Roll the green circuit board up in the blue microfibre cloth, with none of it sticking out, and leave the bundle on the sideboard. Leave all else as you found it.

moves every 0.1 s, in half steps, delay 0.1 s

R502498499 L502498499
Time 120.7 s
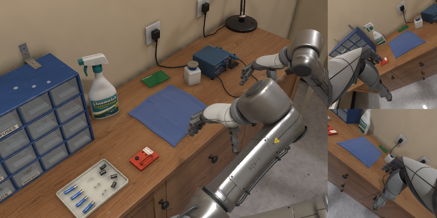C544 R582687474500600500421500562104t509490633i525612635m507613635r489613631e661694433 L535668399500600500579500438103t509510633i525388635m506387635r489387631e511655317

B504500500
B514500500
B528500500
B538500500
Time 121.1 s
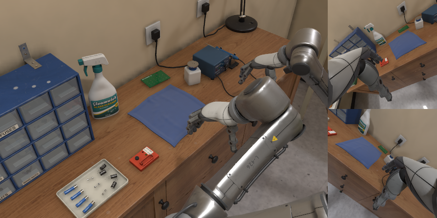C544 R580686476500600500421500562104t509490633i525612635m507613635r489613631e659694435 L533667401500600500579500438103t509510633i525388635m506387635r489387631e509655319

B544500500
B545500500
B540500500
B530500500
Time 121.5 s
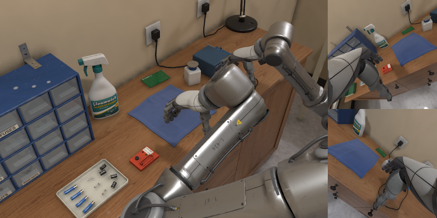C544 R564687489500600500421501562104t509490633i525612635m507613635r489613631e645694446 L517668414501600500579499438103t509510633i525388635m506387635r489387631e495655330

B517500501
hold
hold
hold
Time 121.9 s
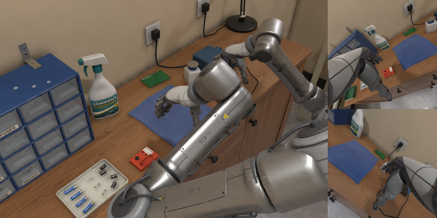C544 R559687492500600500421500562104t509490633i525612635m507613635r489613631e639694451 L513667417500600500579500438103t509510633i525388635m506387635r489387631e489655335

hold
hold
hold
hold
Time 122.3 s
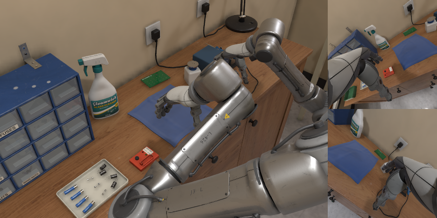C544 R559687492500600500421500562104t509490633i525612635m507613635r489613631e639694451 L513668417500600500579499438103t509510633i525388635m506387635r489387631e489655335

hold
hold
hold
R478500509501502502500t500503501i500497501m500497500r500497500 L487506484e517526478
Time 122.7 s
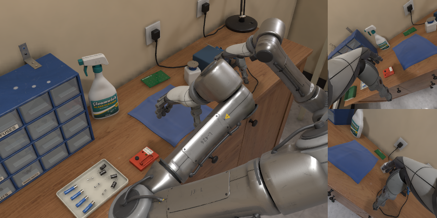C544 R559687492500600500421500562104t509490633i525612635m507613635r489613631e639694451 L513667417500600500579500438103t509510633i525388635m506387635r489387631e489655335

R455500522503506503500t501507501i500493501m500493500r500493500 L473512468e540558457
R433502531503508503500t502510500i500490500m500490500r500490500 L460516452e567584443
R417502540506510504500t502510500i500490500m500489500r500489500 L454518439e589596444
R408502544507510506500t502509499i500491499m500489500r500489500 L452520434e594588444
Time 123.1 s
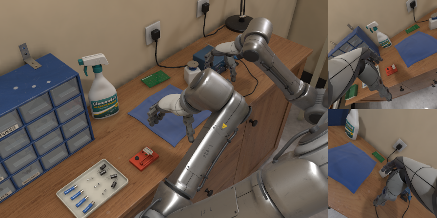C544 R548687497499600501424498565089t510499634i525603636m506604635r489605631e632692453 L506670410501600500579499438103t509510633i525388635m506387635r489387631e497666327

R406502545508510508500t501509500i500491500m500489500r500489500e442474532 L452520434e578560443
R405504547508510508500t501505500i500496500m500495500r500495500e452466545 L450520434e552532434
R405504547508512508500t501504500i500496500m500496500r500497500e446466541 L451522436e530510424
R405502547508512508500t500505500m500499500r500499500 L451522436
